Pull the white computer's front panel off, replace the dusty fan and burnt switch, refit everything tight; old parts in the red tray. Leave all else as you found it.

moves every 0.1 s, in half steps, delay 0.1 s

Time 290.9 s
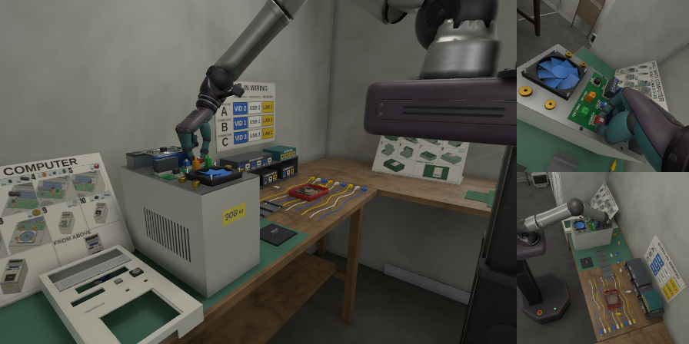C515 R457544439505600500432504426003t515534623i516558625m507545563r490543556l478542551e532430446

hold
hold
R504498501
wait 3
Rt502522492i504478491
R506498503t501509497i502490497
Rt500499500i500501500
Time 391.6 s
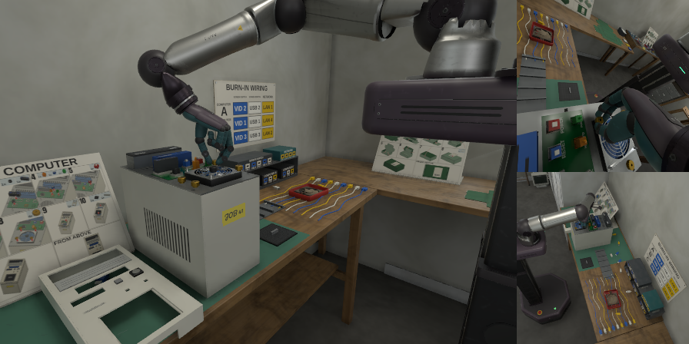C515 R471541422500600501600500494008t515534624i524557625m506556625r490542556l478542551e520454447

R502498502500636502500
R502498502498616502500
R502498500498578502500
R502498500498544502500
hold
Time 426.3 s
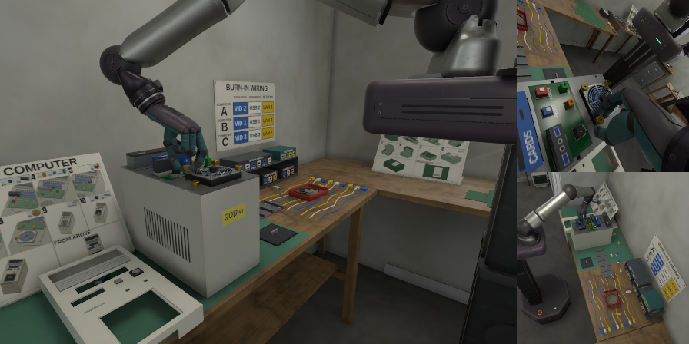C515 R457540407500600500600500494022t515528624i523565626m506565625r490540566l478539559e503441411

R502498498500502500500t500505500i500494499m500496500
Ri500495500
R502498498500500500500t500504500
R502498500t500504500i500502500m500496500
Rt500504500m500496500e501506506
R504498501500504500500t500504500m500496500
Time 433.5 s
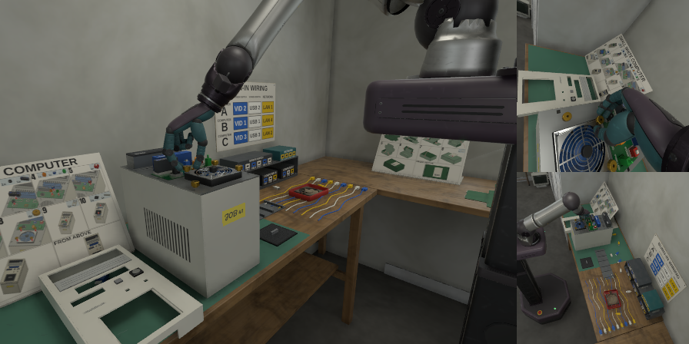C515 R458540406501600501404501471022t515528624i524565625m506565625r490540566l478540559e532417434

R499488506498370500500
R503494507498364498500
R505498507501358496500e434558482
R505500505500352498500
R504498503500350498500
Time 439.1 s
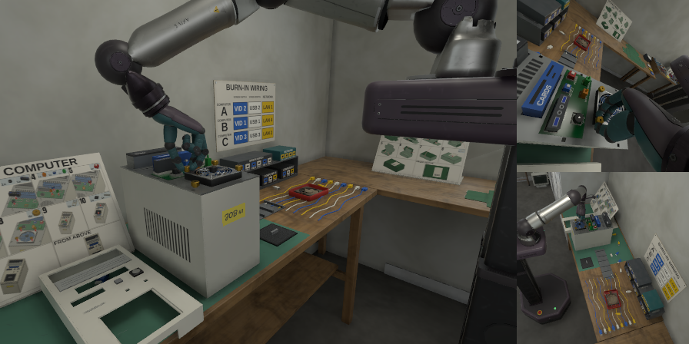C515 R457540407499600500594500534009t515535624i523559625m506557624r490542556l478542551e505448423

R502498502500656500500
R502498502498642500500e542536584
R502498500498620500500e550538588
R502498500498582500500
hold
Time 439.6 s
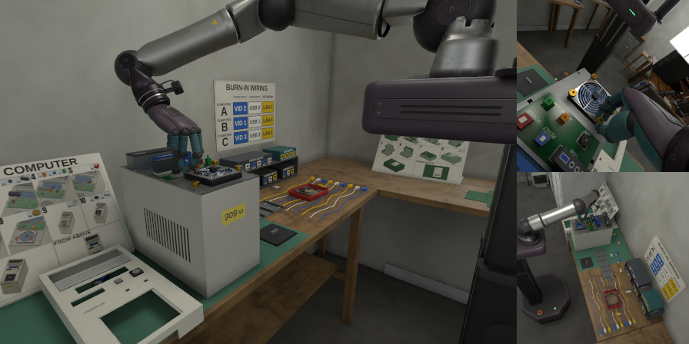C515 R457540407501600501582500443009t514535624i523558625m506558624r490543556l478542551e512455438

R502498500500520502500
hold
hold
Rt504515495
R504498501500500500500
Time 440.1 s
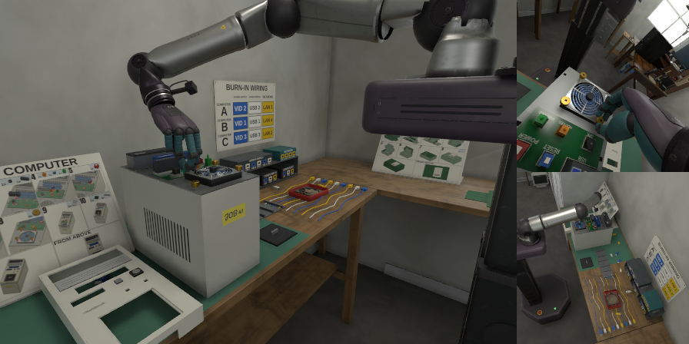C515 R457540407501600500573499432009t513535624i523558625m506558624r490543556l478542551e514456440

hold
hold
hold
Rt503513496
R502500498499494504500t501505499i500499500m500499500
R502498498499470504500t500499500i500501500m500501500
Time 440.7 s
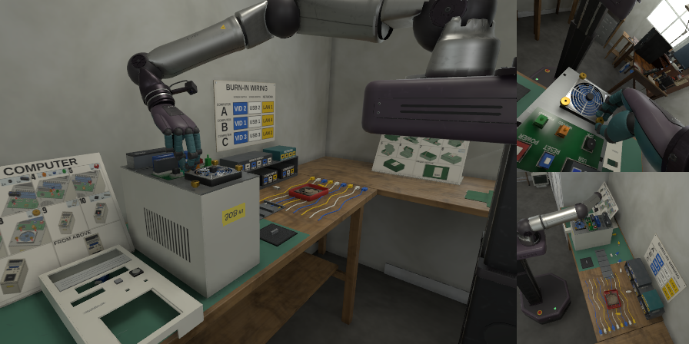C515 R457540407502600500573499432009t514534624i523558625m506558624r490543556l478542551e514456440

R500498498499438504500t500498500i500503500m500503500
R500496500500402502500t500496500i500505500m500505500
R498496500500374502500
R498494500500356500500t500498499i500503500
R498492500502348500500m500501500
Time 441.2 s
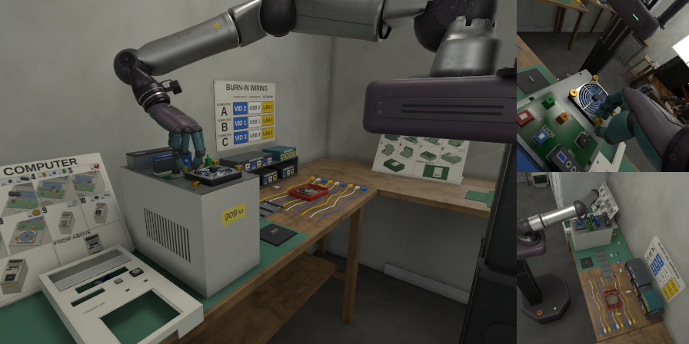C515 R458540407500600499597500477019t513529625i523563625m506563625r490543556l478542551e508455431

R500492500502346500500t501500500i500501500m500502500r500498504l500498504
R500494500502344500500i500502500r500499504l500499503
R500496500500344500500t501500501r500498507l501497504
R500498500500342500500l501499504
R500498500502344500500m501501501r500499505l501499504
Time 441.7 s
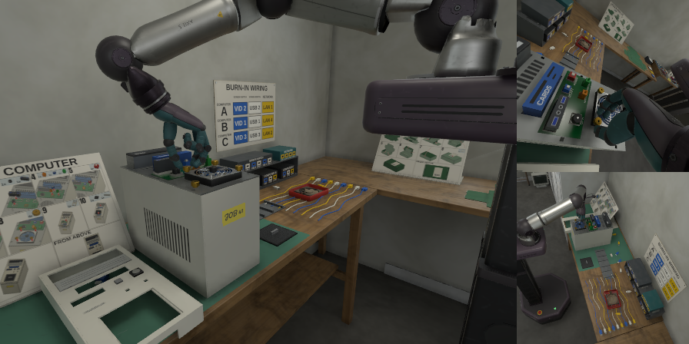C515 R457539407500600499569501572021t514529624i523565625m506565625r490541562l479539555e507445426

R502498500502344500500i501500501r500500502
R502498498502344500500r500500502
R504498499500344500500l500500501
R505498497500346500500
R507498497500346500500e586452568
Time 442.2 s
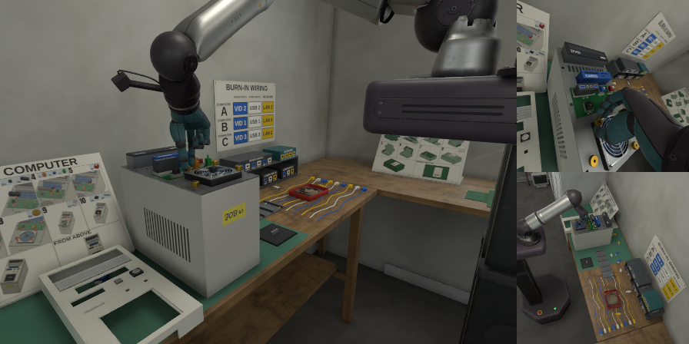C515 R457539407500600500471500596022t515529625i524565626m507566626r490540566l479539559e518432432

R507498497500346500500
R506500499500346500500
R506498499498350500500
R506500501498356502500
R504498501498366502500
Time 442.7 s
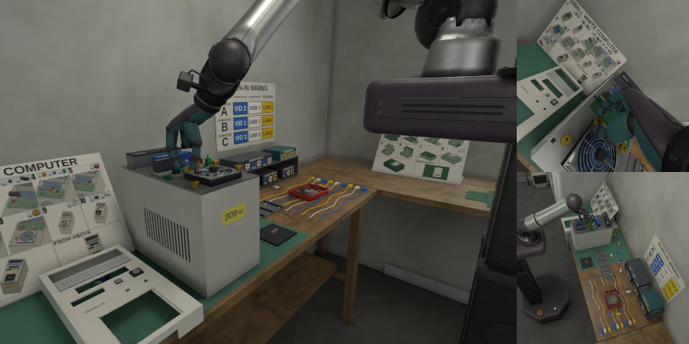C515 R457539407502600501403501524022t515529625i524565626m507566626r490540566l479539559e534424443

R502496502497374504500
R498492502497376504500
R496490501497374504500
R499492504498370500500
R503496505498364498500e439536467
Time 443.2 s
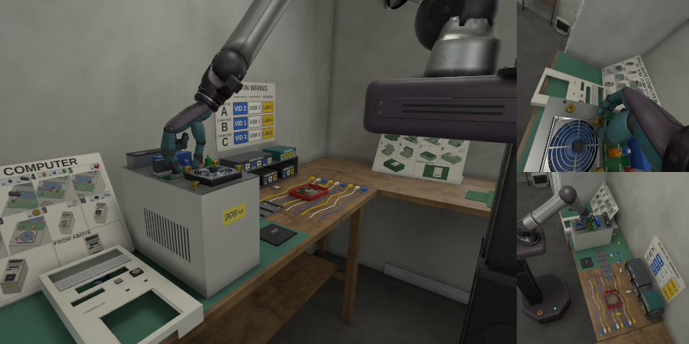C515 R457539406499600501419500441022t515529625i524565626m507566626r490540566l479539559e528416429

R505498505498358498500
R503498505500352498500
R503498505500348498500e425580475
R501498504502346498500
R502500502502346498500
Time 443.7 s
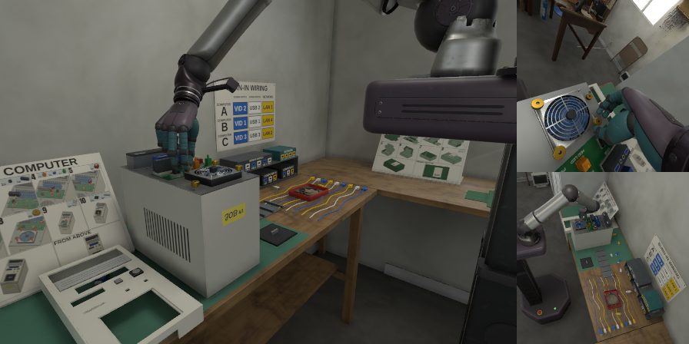C515 R457539407499600500504500400022t515529625i524565626m507566626r490540566l479539559e515428425

R500502502502346498500
R500504500501348496500
R500504500501352496500
R498504498500368498500
R500504498500388498500e474522453
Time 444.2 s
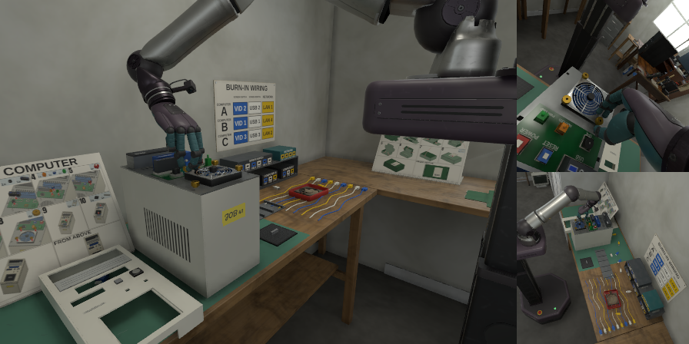C515 R458540407500600500588500452022t515529625i524565626m507566626r490540566l479539559e504440414

R498502498502422500500e487516481
R500502500502454500500
R500500500
hold
hold
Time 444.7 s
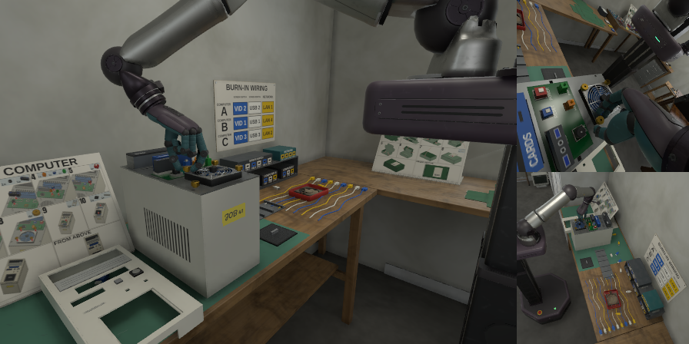C515 R457540407500600500600500494022t515529625i524565626m507566626r490540566l479539559e503441412

hold
R502498498500502500500t500504500i500496500m500497500
Rt500506500i500493500m500494500
Rt500506500
R502498500500498500500t500506500i500493500m500494500
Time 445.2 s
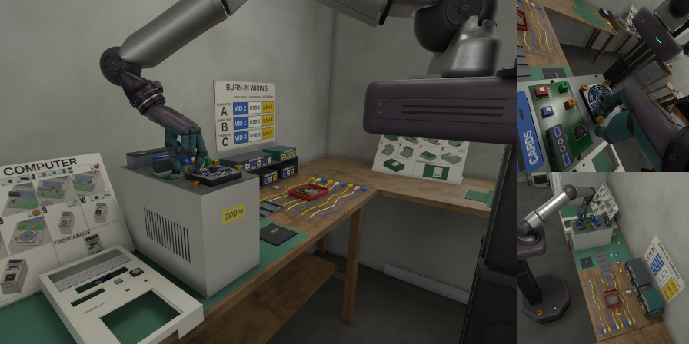C515 R457540407500600500600500494014t515533625i524561626m507562626r490540566l479539559e503441412

Ri499498499m500494499
R502498500500504500500t501504499i499496499m500498499
R502498500500532500500t501509496i498494497m499496497r500500498l500501499
R504498501500564502500t502514495i498491497m499494497r500500497l501500497
R504498501500602502500t501511496i499493497m499495497
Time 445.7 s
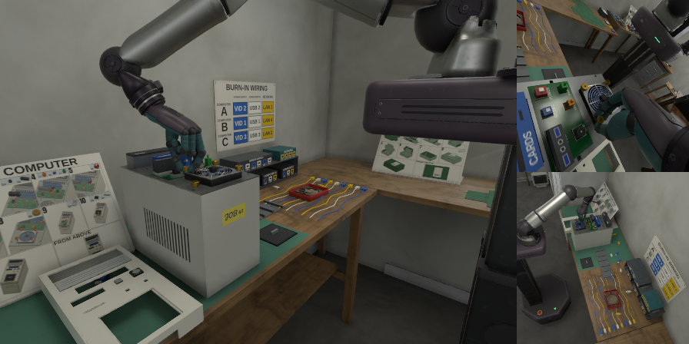C515 R457540407500600500599500487009t515535624i524559626m506560625r490540565l479539559e503442414

R504498501500630502500m500495498r500500497l501500497
R504498501498648500500r500500497
R504498501498656500500l500500498
R504496501498660500500r500500497l500500498
R502496498498660500500
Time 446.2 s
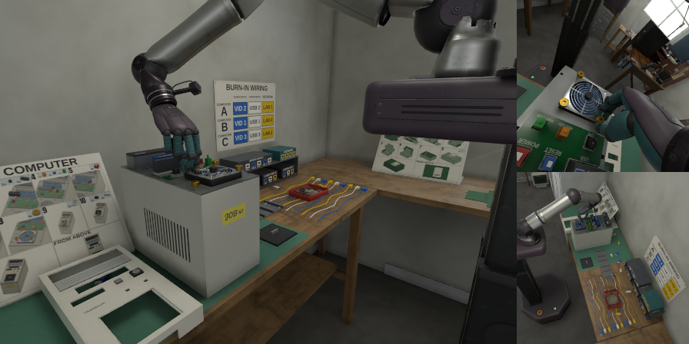C515 R457541407500600501552501414008t514535624i525558625m506559625r490540561l479539555e513436428

R502496498498660502500t502511496r500501497l500501498
R502496498498660502500t502512496l500501498e578420528
R504496501500656502500t501514496
R504496501500652500500t501516495i498494498r499501498l500501499
R502498500500646500500l500501499
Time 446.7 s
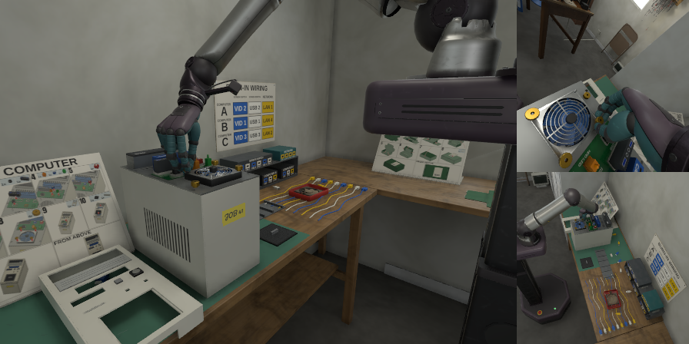C515 R457541407500600500449500414008t515534624i525557625m506557625r491541557l479540552e527421434

R504498501500644500500i498494498
R504498501502646500500r500502499l500501499e534506540
R504498501502652500500
R502498498502656500500
R502496500504658503500
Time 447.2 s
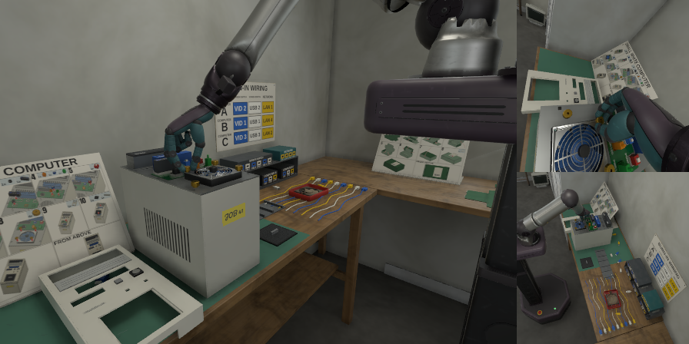C515 R457541407501600499400501498008t514535624i524557625m506558625r490543556l478542551e532421439

R502496500504658503500
R502496500504658501500
R500496500504658501500
R500496500502660498500e416558435
R500496500502660498500
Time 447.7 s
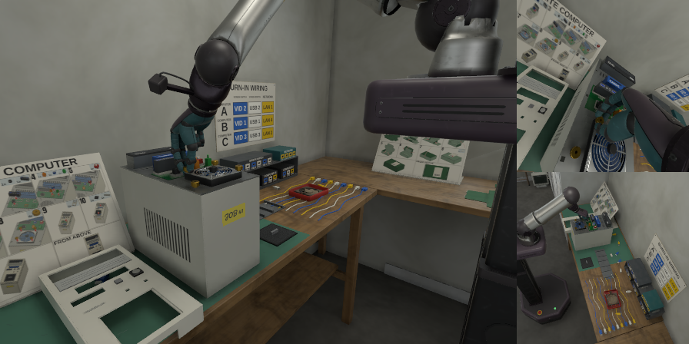C515 R457541407500600499451501587008t514534624i524557625m506558625r490543556l478542551e517427427

R502496500502660498500
R502496500502660498500
R502496500502660498500
R502498500502660498500
R502498500500658498500
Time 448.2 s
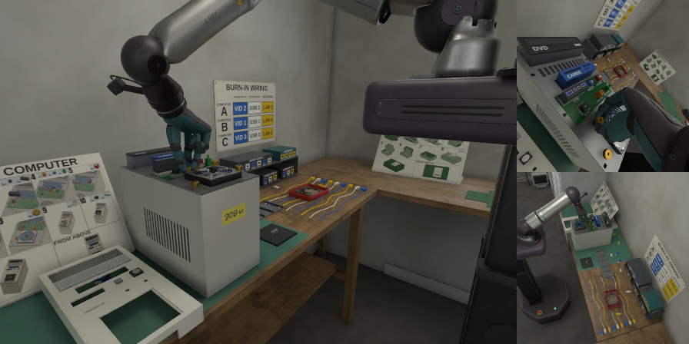C515 R457541407500600500555501584008t514534624i524557625m506558625r490543556l478542551e506441421

R502498500500658500500
R502498500500660500500e499566540
R502498500500660500500
R502498502500656500500
R502498502498642500500e544534583
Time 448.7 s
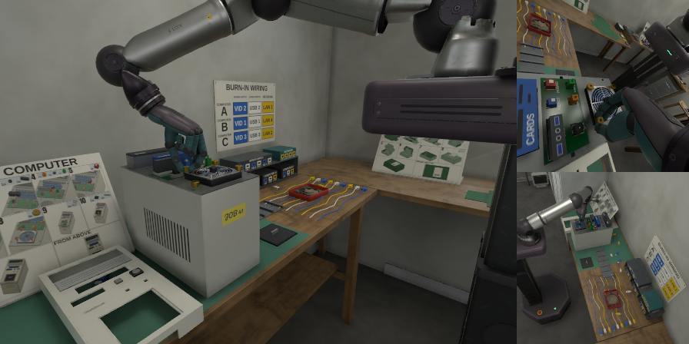C515 R457541407500600501600500491008t513534624i524557625m506558625r490543556l478542551e507452429

R502498500498620500500e552534586
R502496500498582500500
Rt506516495m500494498
R500498498500520502500
Rt508517495i499495499
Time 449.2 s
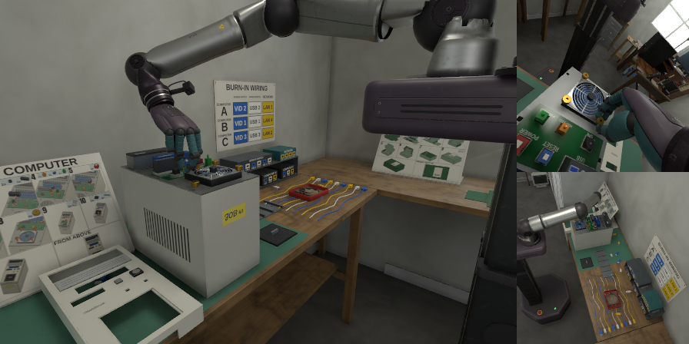C515 R457540407501600500575499433009t511534624i524556625m507559625r490543556l478542551e514456440

hold
R502498500
R502500500500502502500
R502500500500514502500e511514516
R502500500502530502500e525522533
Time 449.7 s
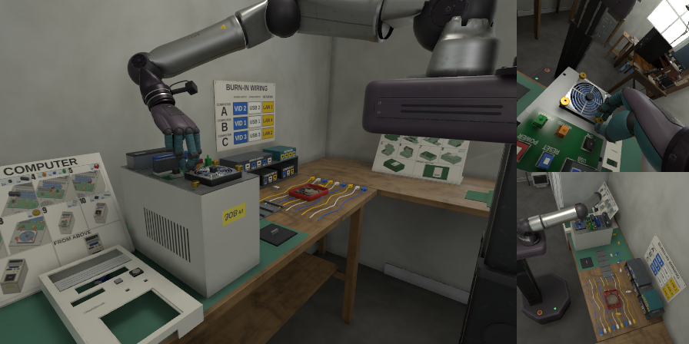C515 R457540407501600500573499431008t515534625i524556626m507558625r490543556l478542551e514456441

R502500500502544502500e533528544
R502500500500550502500e538528547
R502500500500552502500
R502500500500552502500
R502500500500544502500
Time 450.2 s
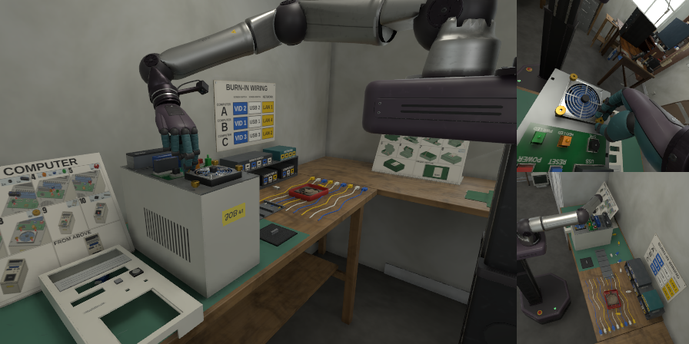C515 R457540407501600500550500413008t513534625i524555625m507558626r490543556l478542551e522459449

R500500500500532502500
R500500498500524502500
R500500498500520502500e516508515
R500500498502520502500
R500502498502518502500e519516518
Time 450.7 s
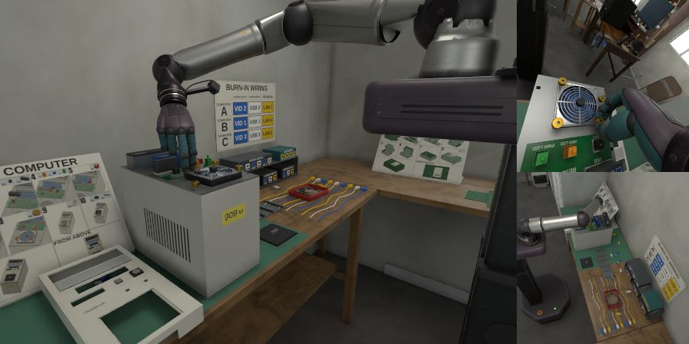C515 R458540407501600500531499405008t513534625i524555625m507559626r490543556l478542551e526459453

R504498501500500500500t507517494i499497498m499493496e498504500
Re493502495
hold
R502498498
hold
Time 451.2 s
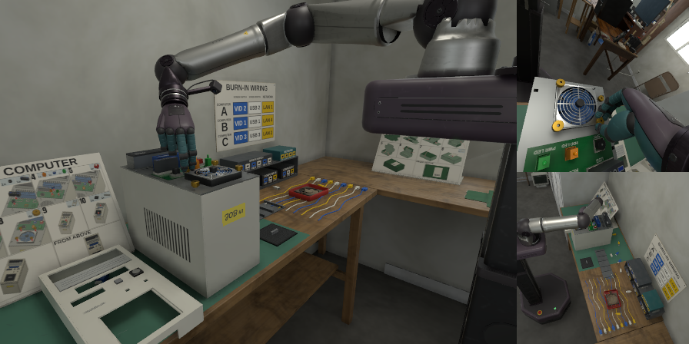C515 R458540407502600500529499404008t513535624i524555624m506559625r490543556l478542551e526459453

R504498501500500500500
Ri499498500
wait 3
Rt504510497i500499499m500496498
R502500498501500504500t500501500i500500499m500499500
Rt500498500i500502500m500502500
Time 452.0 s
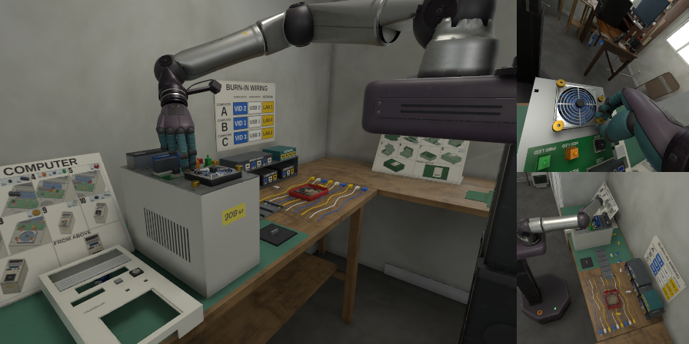C515 R458540407502600499529499404009t512534624i523555625m506559625r490543556l478542551e526459453

R500496500t501497500i500505501m500504500
R500484500501498504500t502493500i500510501m500509500r500499502l500499501
R500470500501494504500t503494499i500509500m500507500r500498504l500499503e507502505
R502468498501474504500t502496500m500503500r500496505l501498506e492514497
R505476497501448504500t501499500r500498506l500499504e469518478
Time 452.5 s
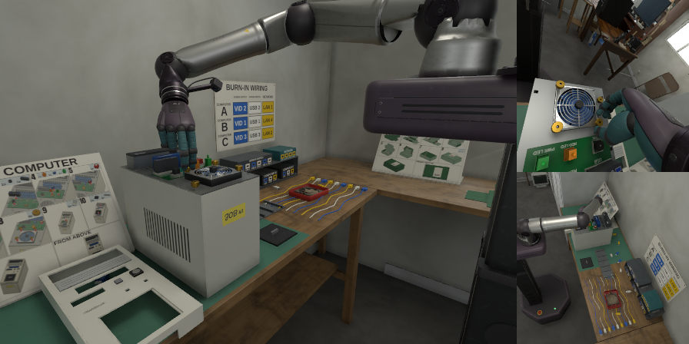C515 R458537407500600500531500405025t514526624i523565625m506567625r490542558l478541552e527458453

R506486491500412502500t501501500r500500504
R507490483500382500500r500501503l500500502
R512494476502362498500r500500502e416496410
R515496472502354498500r500500502e423484407
R518496469502352498500r500500502l501500502e435470409
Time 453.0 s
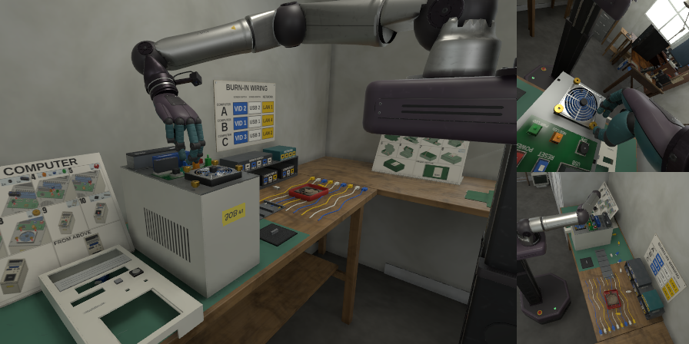C515 R459535404498600500583501444025t515527624i523566625m506567625r490540564l478540557e514459441

R518496467502350498500e447442408
R520496465502350498500e461428412
R520496467502348498500l500499501e474414416
R520498467502350498500e487424435
R519498471502350498500e500430453
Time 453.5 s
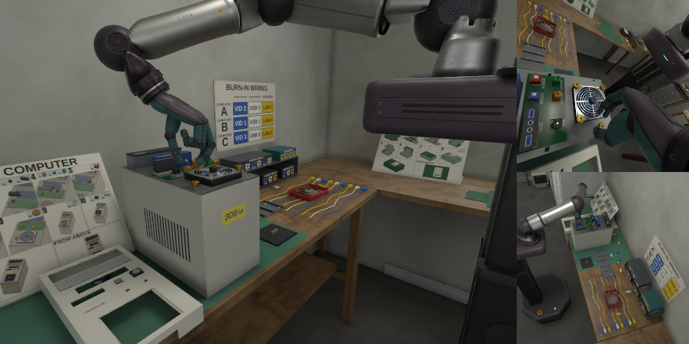C515 R462535398498600500591502541025t515527624i523566625m506567625r490540566l479539559e507446425

R517498473502350498500e511438473
R514498476502350498500e520440489
R513498482502350500500e531442507
R511498486502350500500e541444523
R508500491502352500500e550446537
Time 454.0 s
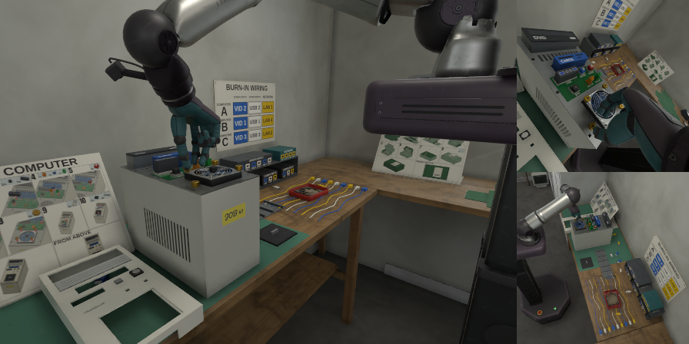C515 R464535393499600500512500599025t515527624i523566625m506567625r490540566l478539560e511434424

R507504493502354500500e559452547
R507508497502372500500e556464550
R507512497502394500500e551476547
R506508499500432500500
R504506499500464500500
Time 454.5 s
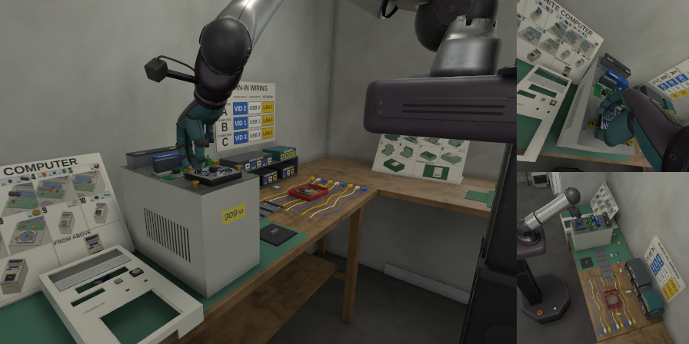C515 R465536392499600501431499572025t515527624i523566625m506567625r490540566l478539560e521427432

hold
hold
hold
hold
R502514500
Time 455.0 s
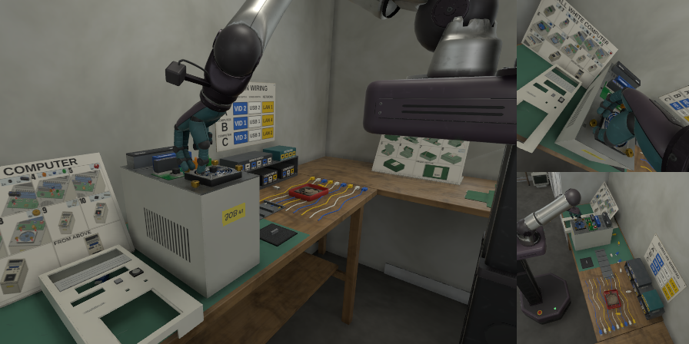C515 R465537392499600500424499565025t515527624i523566625m506567625r490540566l478539560e522427433

R502530500
R502542500
R502544500
R504532501
hold
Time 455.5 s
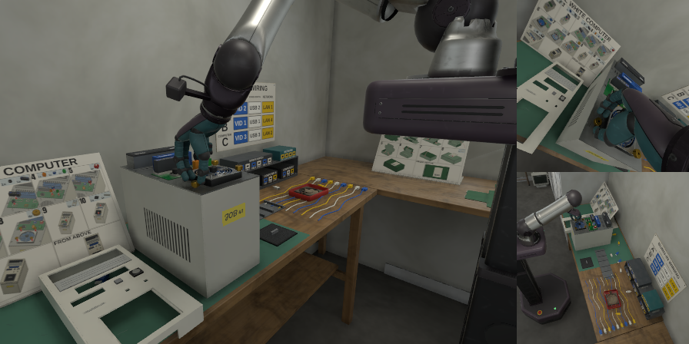C515 R465544392499600500424499565025t515527624i523566625m506567625r490540566l478539560e518432433

hold
hold
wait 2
R502498500t500505500i500496500m500495500
hold
Rt500505500m500495500
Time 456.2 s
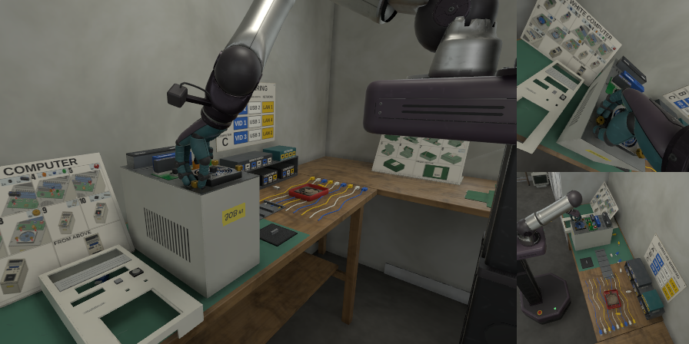C515 R465545392499600500424499565019t515530624i523564625m506563625r490540566l478539560e518433433

R502498500500498500500t500504500i500496500m500495500
Rt500504500m500495500
R502498500500500500500t500504500i500496500m500495500
Rt500499500i500496501m500500499
R504500501500500502500i500496500
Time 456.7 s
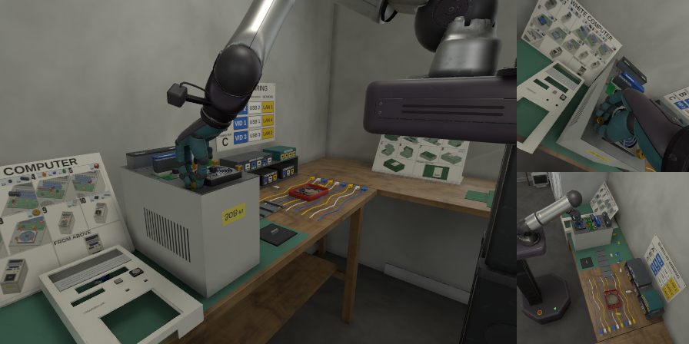C515 R465545392500600500424499565012t515533625i523559626m506559626r490540566l478539560e518432433

Ri500494500
R504500501500500500500t500506498i500498499m500497499
Rt500512497i500498499m500495499r500500498l501501498
R502496500t501516496i499497498m500493498r500500497
R502484498t501514496i499496498l501500497
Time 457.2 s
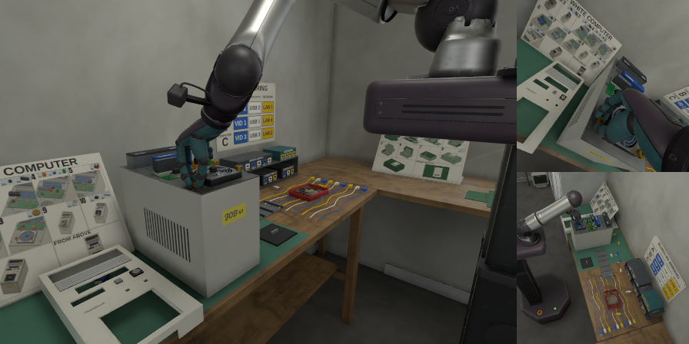C515 R465545392500600500424499565008t516535624i524556625m506559626r490541564l479540558e518432433

R502470498i499495498m499492497r500500497l500500498
R504456501m499491496r500500497l500500498e522472504
R504448501500496500500l500500498
R506456501500474500500m500490496r500500497l501501498
R506468501500446500500l501501498
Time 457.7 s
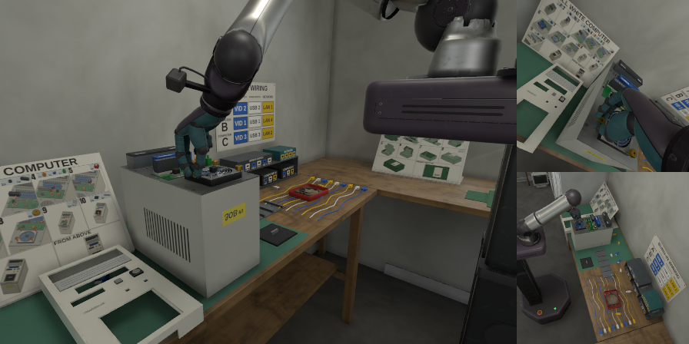C515 R465538392500600500422499562007t516536624i524555625m506559626r490540560l479540555e522427434

R508480501500406500500t499512496r500501497l500501498
R512488502500376500500l500500498e586468556
R516492503500360500500e585464547
R520496503500356500500m499490495r499501498l500501498e565454513
R520496503500356502500
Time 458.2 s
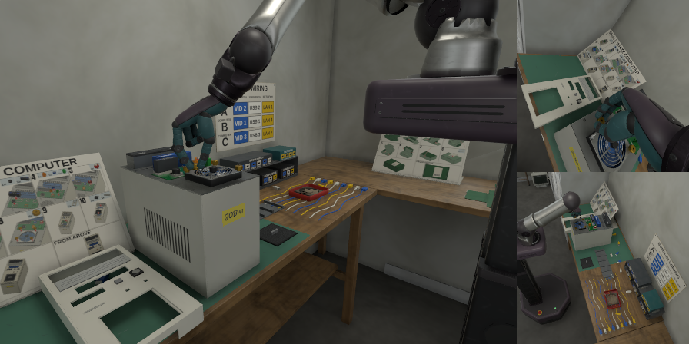C515 R466535392500600501400500491007t517536624i524555625m506559626r490541557l479541552e536419441

R520496503500356502500
R520494503500352502500r500502499
R521494506500348500500
R523496508500346498500
R525500510501344496500
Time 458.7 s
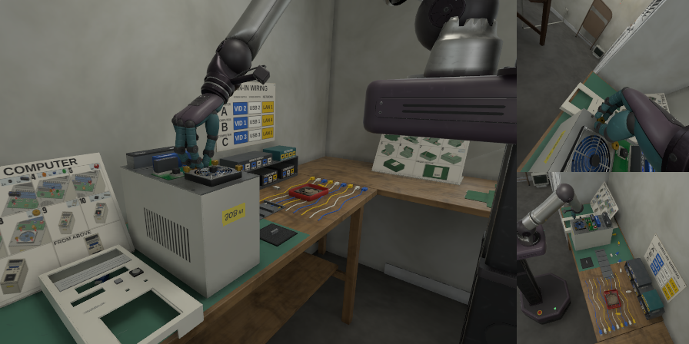C515 R469535392498600500454499411006t517536624i524555625m505559625r490543556l478542551e532413430

R525502510503342496500
R521502508503342496500t497512496i499497499
R517500507502342498500
R511500506502342498500e424552446
R508502503504342499500
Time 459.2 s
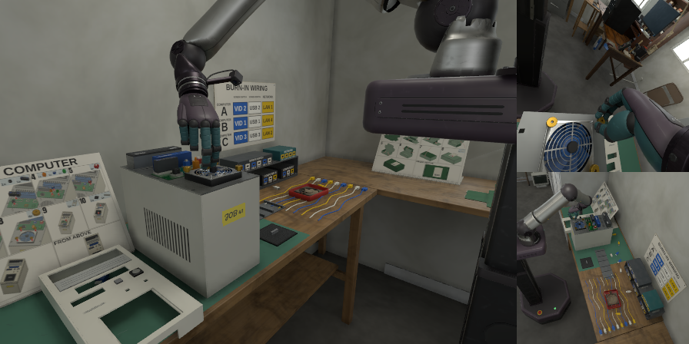C515 R473535393498600499556501417006t516536624i523554625m505559625r490543556l478542551e519423425

R504504503504342499500
R502508500504356499500
R500510500505378497500
R500510500502412498500
R502506500502448498500i499498499m501489495
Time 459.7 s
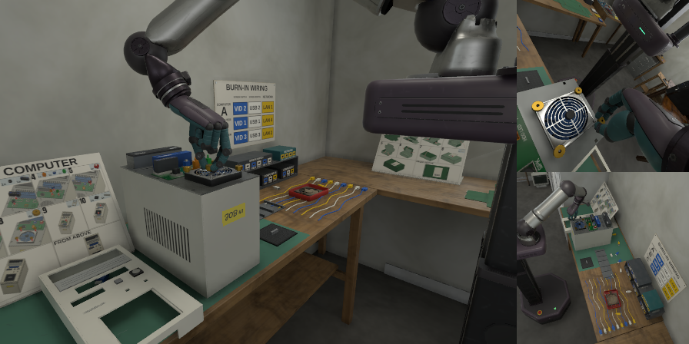C515 R473537393499600500600501493006t516536624i523554625m505559625r490543556l478542551e510428413

hold
R502500498
hold
hold
R504500501
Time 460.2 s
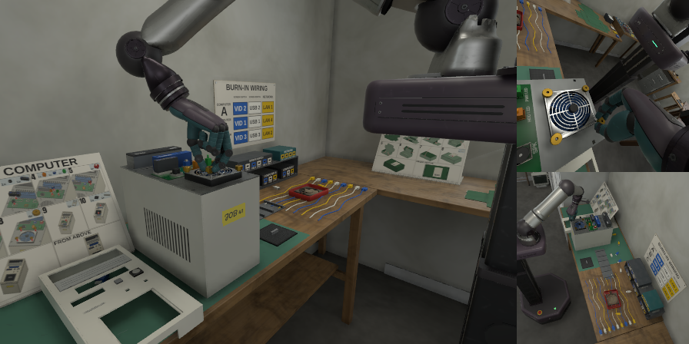C515 R473537393499600500600501504007t515535624i523554624m507559625r490543556l478542551e509429412

R503502505
R505504509498500500500i500499500m498490495
hold
R503504505
R504504501m500489494
R504508501
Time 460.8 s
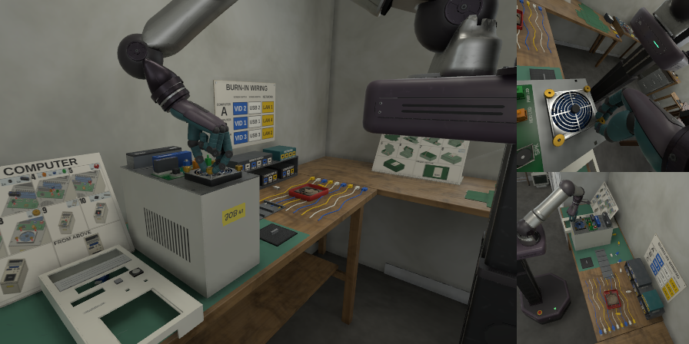C515 R473538394500600499600500504007t515535624i523555625m505559625r490543556l478542551e508429413

R504508501
R504508501
R502506500
R502504500
hold
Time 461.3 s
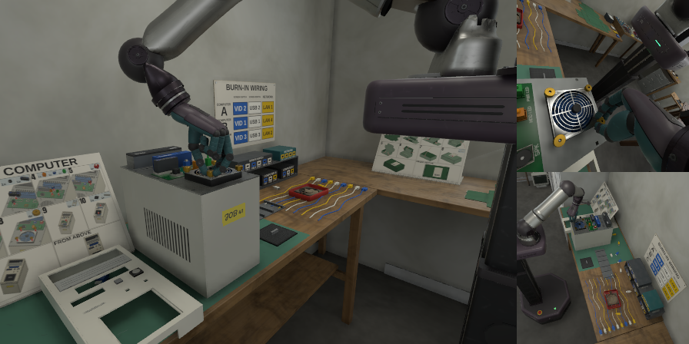C515 R473540394500600499600500504007t515535624i523555625m506559625r490543556l478542551e508431413

R502500500
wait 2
R502500498500530500500
R504500499502562500500
R504500499502600500500
R506500499502624500500
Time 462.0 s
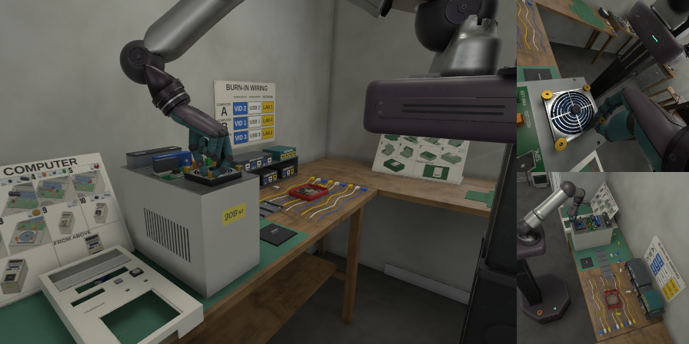C515 R473540394500600500599500486007t515535624i523555625m506559625r490543556l478542551e509431416

R506498499500642500500
R507498497498650502500e558466565
R505498497498654502500
R505498497498654502500
R503498496498654502500
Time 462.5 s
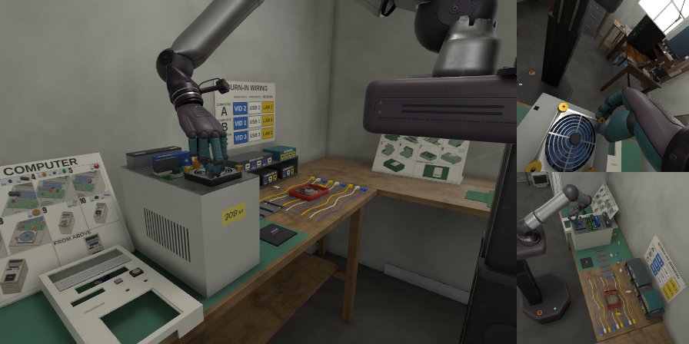C515 R474540394500600501545501411007t515535624i523555625m506559624r490543556l478542551e520424428

R503498496498652502500
R501500496498650502500
R500500498500646502500
R500500498500640500500i500501500
R500500500500634500500
